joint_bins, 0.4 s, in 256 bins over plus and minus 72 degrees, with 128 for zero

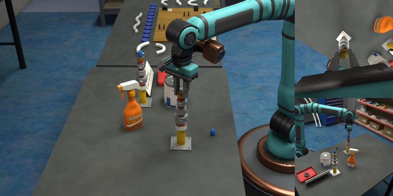R joints -22 3 88 0 88 165, 645 241 231, 0 0 -100, 61 -79 0, 28. Camera 939 1421 967, -12 -84 -53, -99 17 -4

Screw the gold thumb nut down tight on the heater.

128 128 128 128 128 110 88
